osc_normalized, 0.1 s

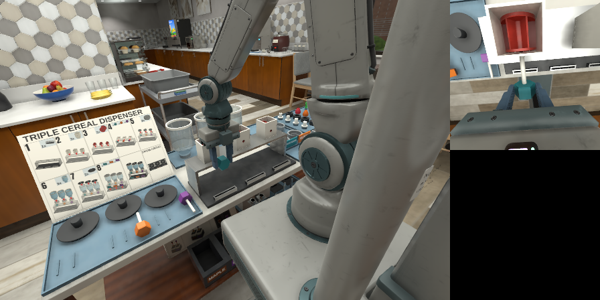R 339 121 154, -1 0 -100, 9 -100 0, 42. Base. Camera -144 337 502, 78 -37 -50, -46 -88 -7

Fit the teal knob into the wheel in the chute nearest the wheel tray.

[0.046, 0.004, 0.000, 0.000, 0.000, 0.000, 0.37, 0.000, 0.000, 0.000]
